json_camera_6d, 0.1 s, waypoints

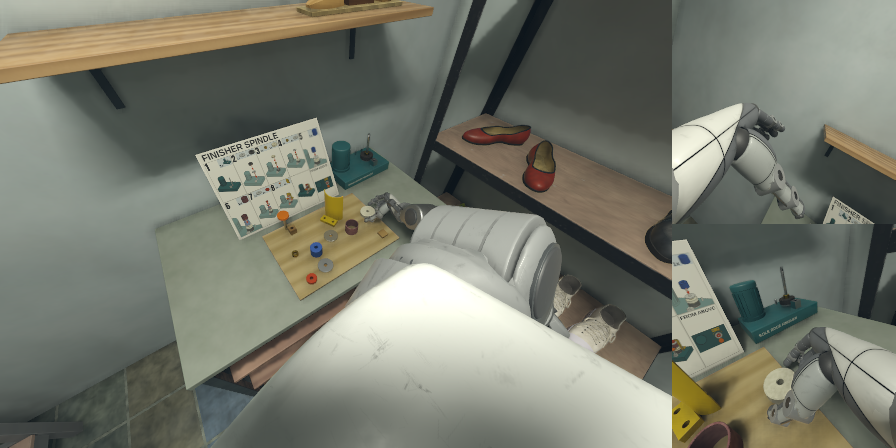R 124 -50 880, -69 30 66, 26 -75 61, 44, tips 12 10 134, 16 92 136, 7 47 80, -11 43 71. L -425 -14 157, 8 -42 90, 95 29 5, 104, tips 9 10 133, 25 -112 135, 6 -113 135, -11 -113 131. Base. Head -53 50. Camera 674, 0 -64 -77
{"right": {"position": [0.124, -0.050, 0.880], "rotation": [-0.679, -0.594, -0.432, 0.262, -0.745, 0.613], "gripper": 0.044, "thumb": [0.012, 0.010, 0.134], "index": [0.016, 0.092, 0.136], "middle": [0.007, 0.047, 0.080], "ring": [-0.011, 0.043, 0.071]}, "left": {"position": [-0.425, -0.014, 0.157], "rotation": [0.287, -0.856, -0.429, 0.954, 0.295, 0.050], "gripper": 0.104, "thumb": [0.009, 0.010, 0.133], "index": [0.025, -0.112, 0.135], "middle": [0.006, -0.113, 0.135], "ring": [-0.011, -0.113, 0.131]}, "base": [0.000, 0.000, 0.000], "head": [-0.921, 0.880]}

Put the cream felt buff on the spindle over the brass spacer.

{"right": {"position": [0.124, -0.050, 0.880], "rotation": [-0.680, -0.592, -0.432, 0.261, -0.747, 0.611], "gripper": 0.039, "thumb": [0.012, 0.013, 0.134], "index": [0.016, 0.088, 0.136], "middle": [0.007, 0.046, 0.080], "ring": [-0.011, 0.044, 0.071]}, "left": {"position": [-0.425, -0.015, 0.157], "rotation": [0.287, -0.856, -0.430, 0.954, 0.295, 0.051], "gripper": 0.104, "thumb": [0.009, 0.010, 0.133], "index": [0.025, -0.112, 0.135], "middle": [0.006, -0.113, 0.135], "ring": [-0.011, -0.113, 0.131]}, "base": [0.000, 0.000, 0.000], "head": [-0.910, 0.872]}
